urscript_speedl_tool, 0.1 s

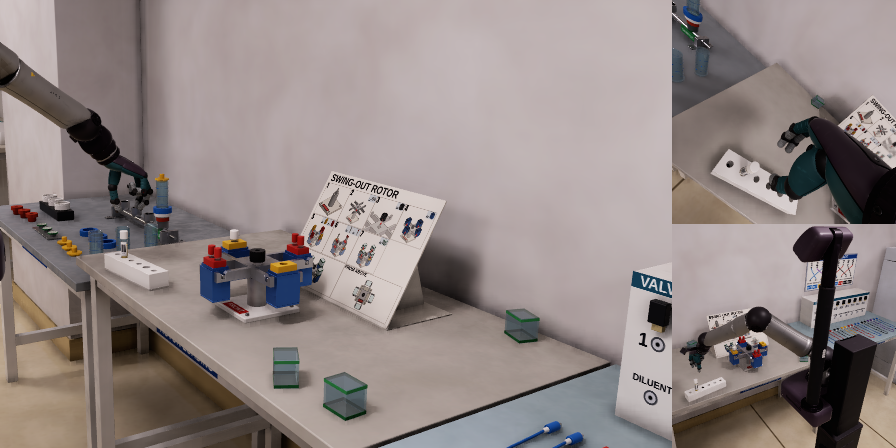R -498 411 1867, 1 100 1, 73 -1 68, 40, tips 15 19 125, 24 74 126, 6 74 125, -10 40 66, -21 39 60. Base. Camera 589, 1 23 97, 100 -3 0

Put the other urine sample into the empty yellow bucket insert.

speedl(in_tool([0.011, 0.001, 0.048, 0.00, 0.00, 0.00]), a=5)
rq_move(148)
set_thumb([0.000, 0.000, 0.000])
set_index([0.000, 0.000, 0.000])
set_middle([0.000, 0.000, 0.000])
set_ring([0.000, 0.000, 0.000])
set_little([0.000, 0.000, 0.000])
set_base([0.000, 0.000, 0.00])
